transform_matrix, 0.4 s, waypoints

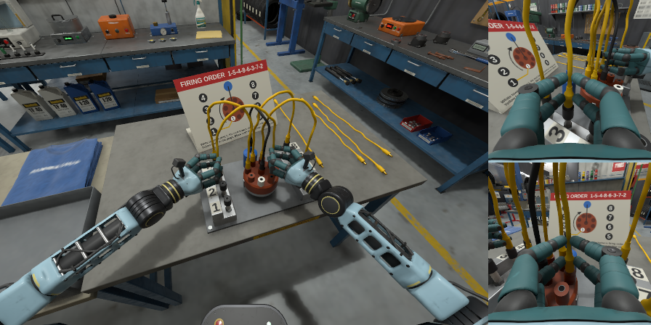R 541 -96 163, 78 62 -2, 62 -78 -1, 3, tips 19 -11 130, 19 8 128, -19 12 130, -19 -13 131. L 502 85 163, 74 -67 -9, -67 -74 1, 3, tips 19 10 130, 19 -10 131, -19 -14 131, -19 12 131. Base. Head 0 49. Camera 126 0 592, 66 0 -75, 0 -100 0
right matrix: 0.021 0.621 0.783 0.541 0.007 -0.783 0.621 -0.096 1.000 -0.008 -0.021 0.163; gripper: 0.003; thumb: 0.019 -0.011 0.130; index: 0.019 0.008 0.128; middle: -0.019 0.012 0.130; ring: -0.019 -0.013 0.131
left matrix: 0.070 -0.672 0.737 0.502 -0.050 -0.740 -0.671 0.085 0.996 0.010 -0.085 0.163; gripper: 0.003; thumb: 0.019 0.010 0.130; index: 0.019 -0.010 0.131; middle: -0.019 -0.014 0.131; ring: -0.019 0.012 0.131
base: 0.000 0.000 0.000
head: -0.002 0.851

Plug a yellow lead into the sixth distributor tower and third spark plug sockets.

right matrix: 0.033 0.622 0.782 0.541 0.012 -0.783 0.622 -0.096 0.999 -0.011 -0.034 0.150; gripper: 0.000; thumb: 0.019 0.010 0.118; index: 0.019 -0.020 0.110; middle: -0.019 -0.022 0.108; ring: -0.019 0.022 0.108
left matrix: 0.078 -0.672 0.736 0.503 -0.050 -0.740 -0.671 0.085 0.996 0.015 -0.091 0.150; gripper: 0.000; thumb: 0.019 0.006 0.128; index: 0.019 -0.003 0.127; middle: -0.019 -0.006 0.128; ring: -0.019 0.003 0.127
